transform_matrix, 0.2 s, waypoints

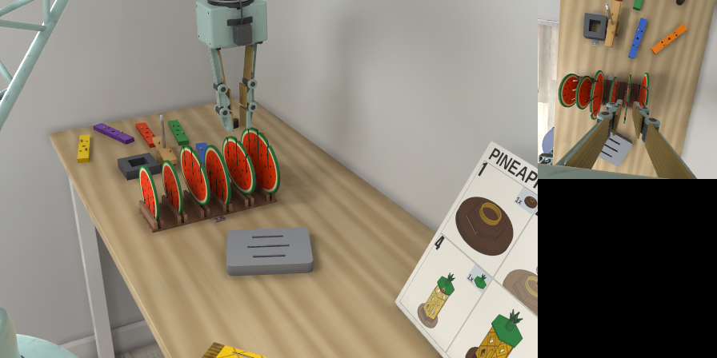R 773 -608 191, 0 0 -100, -1 -100 0, 26. Base. Camera -503 -76 737, 81 -38 -45, -44 -90 -2
matrix: 1.000 -0.007 0.001 0.773 -0.007 -1.000 -0.002 -0.608 0.001 0.002 -1.000 0.191; gripper: 0.026
base: 0.000 0.000 0.000

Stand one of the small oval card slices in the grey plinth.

matrix: 1.000 -0.007 0.000 0.774 -0.007 -1.000 -0.001 -0.608 0.000 0.001 -1.000 0.169
